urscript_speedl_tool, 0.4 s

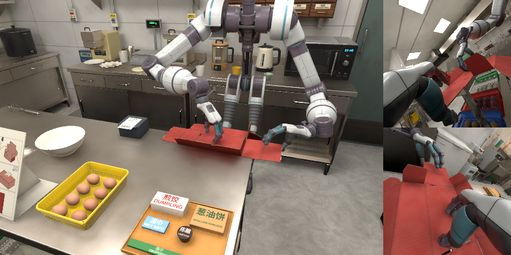R 91 637 1069, -4 100 8, 51 9 -85, 65, tips 21 15 153, 30 101 155, 6 101 154. L 372 649 968, -68 71 -16, 70 70 16, 87, tips 22 -4 153, 30 -112 155, 6 -112 155. Base. Camera 1464, -1 49 87, 100 2 0

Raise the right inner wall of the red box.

speedl(in_tool([0.000, 0.000, 0.000, 0.00, 0.00, 0.00]), a=5) # right
rq_move(111) # right
set_thumb([0.000, 0.000, 0.000]) # right
set_index([0.000, 0.000, 0.000]) # right
set_middle([0.000, 0.000, 0.000]) # right
speedl(in_tool([0.003, -0.075, -0.064, 0.00, 0.00, 0.00]), a=5) # left
rq_move(69) # left
set_thumb([0.000, 0.000, 0.000]) # left
set_index([0.000, 0.000, 0.000]) # left
set_middle([0.000, 0.000, 0.000]) # left
set_base([0.000, 0.000, 0.000])
